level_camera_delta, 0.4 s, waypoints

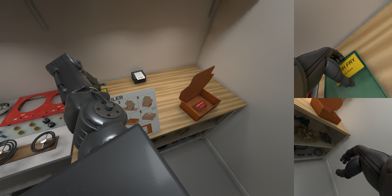R 433 573 -63, 11 98 17, 51 -21 84, 26, tips 13 20 104, 17 59 105, 4 58 105, -10 59 102, -23 61 92. L -408 598 619, -2 100 3, 42 4 -90, 72, tips 13 4 104, 18 -80 105, 3 -81 105, -10 -82 102, -23 -80 90. Base. Head 55 48. Camera 1490, 0 74 67, 100 0 0

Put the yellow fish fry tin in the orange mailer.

R500500500500500500501t500499500i500500500m500500500l500500500 L500519500501500500495t500496500i500500500m500501500r500502500l500500500 B500500500 E499500
